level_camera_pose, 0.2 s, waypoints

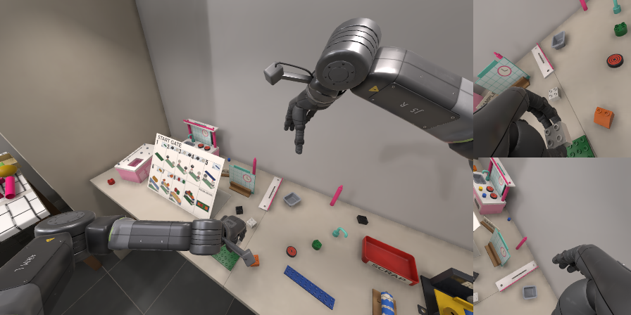R 150 226 392, 0 100 0, 4 0 100, 96, tips 15 -12 123, 21 106 124, 4 106 125, -13 107 122, -28 104 102. L -4 571 283, -1 100 0, -51 0 -86, 28, tips 15 -23 124, 24 -66 126, 6 -67 125, -10 -42 58, -22 -41 52. Base. Camera 1484, 0 60 80, 100 0 0
R538557348500600500504500600096t500500500i500500500m500500500r500500500l500500500 L499643321499600500449500414028t500500500i500500500m500500500r500500500l500500500 B500500500

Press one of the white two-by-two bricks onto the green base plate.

R537557348 L497653319500600500449500414013t501493498i499505499m500503499
